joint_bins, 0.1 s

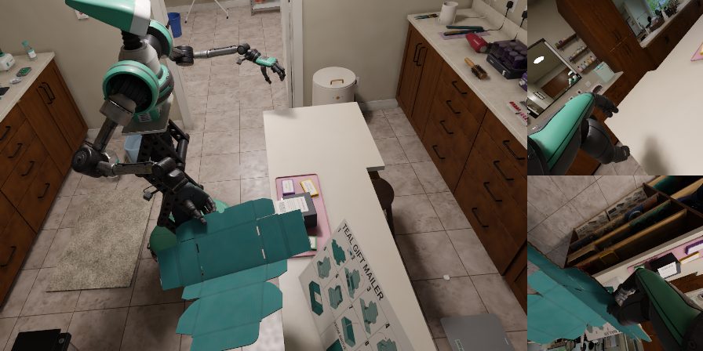R joints -48 33 57 121 39 -55 -120, 266 -670 1118, 49 -86 -14, 33 33 -88, 0, tips 15 38 124, 21 50 125, 5 51 124, -12 50 122, -28 49 109. L joints 18 48 -17 99 67 -40 -18, 562 256 1081, 36 -21 -91, -79 45 -41, 63, tips 14 -8 124, 24 -86 125, 6 -85 125, -10 -40 66, -21 -39 60. Torso joints 431. Base. Camera 484 -1425 2007, -2 73 -68, 99 -6 -8

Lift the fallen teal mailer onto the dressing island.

128 131 128 132 131 133 122 0 128 128 128 128 128 128 128 128 128 128 128 128 128 128 128 128 128 128 128 128 128 128 168 128 128 128 128 128 128 128 128 128 128 128 128 128 128 128 128 128 128 128
